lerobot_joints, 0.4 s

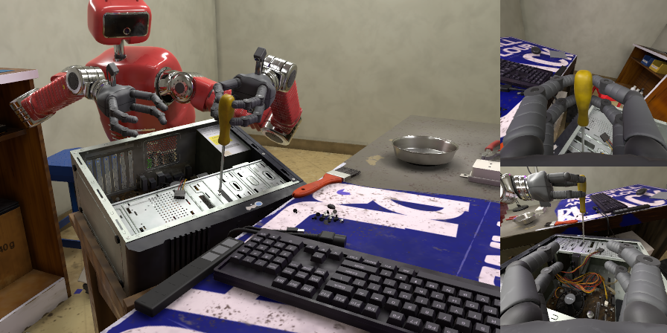R joints 108 -18 -66 67 67 -39 103, 584 411 867, 22 93 -31, 96 -27 -13, 70, tips 18 -43 146, 18 43 147, -18 43 147, -18 -43 147. L joints 32 72 31 90 -92 49 -95, 652 652 920, 98 -7 -17, -3 -98 20, 20, tips 19 17 145, 18 -18 145, -18 -17 146, -18 17 145. Torso joints 100. Camera 1417 1043 1104, -86 -39 -33, -41 91 -2
{"right_j1.pos": 107.5, "right_j2.pos": -17.9, "right_j3.pos": -66.3, "right_j4.pos": 67.2, "right_j5.pos": 67.4, "right_j6.pos": -39.1, "right_j7.pos": 103.3, "right_grip.pos": 56, "right_thumb_x.pos": 18.4, "right_thumb_y.pos": -43.4, "right_thumb_z.pos": 146.4, "right_index_x.pos": 18.4, "right_index_y.pos": 42.8, "right_index_z.pos": 146.7, "right_middle_x.pos": -18.4, "right_middle_y.pos": 42.8, "right_middle_z.pos": 146.7, "right_ring_x.pos": -18.4, "right_ring_y.pos": -42.8, "right_ring_z.pos": 146.7, "left_j1.pos": 32.4, "left_j2.pos": 72.1, "left_j3.pos": 31.4, "left_j4.pos": 89.5, "left_j5.pos": -91.9, "left_j6.pos": 49.3, "left_j7.pos": -95.0, "left_grip.pos": 15, "left_thumb_x.pos": 18.5, "left_thumb_y.pos": 17.3, "left_thumb_z.pos": 145.4, "left_index_x.pos": 18.4, "left_index_y.pos": -18.2, "left_index_z.pos": 145.3, "left_middle_x.pos": -18.4, "left_middle_y.pos": -16.6, "left_middle_z.pos": 145.6, "left_ring_x.pos": -18.4, "left_ring_y.pos": 16.9, "left_ring_z.pos": 145.5, "t1.pos": 100.3}

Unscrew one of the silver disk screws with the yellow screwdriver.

{"right_j1.pos": 107.5, "right_j2.pos": -18.0, "right_j3.pos": -66.3, "right_j4.pos": 67.0, "right_j5.pos": 67.5, "right_j6.pos": -39.1, "right_j7.pos": 103.2, "right_grip.pos": 56, "right_thumb_x.pos": 18.4, "right_thumb_y.pos": -44.0, "right_thumb_z.pos": 146.9, "right_index_x.pos": 18.4, "right_index_y.pos": 42.9, "right_index_z.pos": 147.0, "right_middle_x.pos": -18.4, "right_middle_y.pos": 42.9, "right_middle_z.pos": 147.0, "right_ring_x.pos": -18.4, "right_ring_y.pos": -42.9, "right_ring_z.pos": 147.0, "left_j1.pos": 26.5, "left_j2.pos": 77.3, "left_j3.pos": 29.4, "left_j4.pos": 102.2, "left_j5.pos": -125.8, "left_j6.pos": 51.7, "left_j7.pos": -58.0, "left_grip.pos": 4, "left_thumb_x.pos": 18.4, "left_thumb_y.pos": -9.0, "left_thumb_z.pos": 132.1, "left_index_x.pos": 20.4, "left_index_y.pos": 18.8, "left_index_z.pos": 124.3, "left_middle_x.pos": -16.4, "left_middle_y.pos": 20.4, "left_middle_z.pos": 124.6, "left_ring_x.pos": -16.4, "left_ring_y.pos": -20.1, "left_ring_z.pos": 124.5, "t1.pos": 100.0}
